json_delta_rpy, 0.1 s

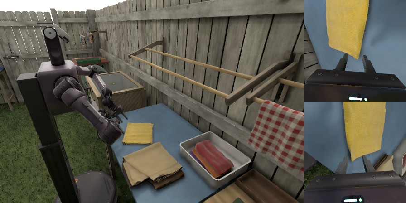R 336 -120 73, 50 -24 -83, 74 -37 55, 44. L 426 60 72, 50 -25 -83, -74 37 -56, 44. Base. Camera 105 -1081 811, 41 80 -44, 89 -47 -1

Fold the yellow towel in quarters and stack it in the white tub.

{"right": {"position": {"x": 0.2, "y": 0.0, "z": -0.4}}, "left": {"position": {"x": 0.1, "y": -0.9, "z": -0.2}}}
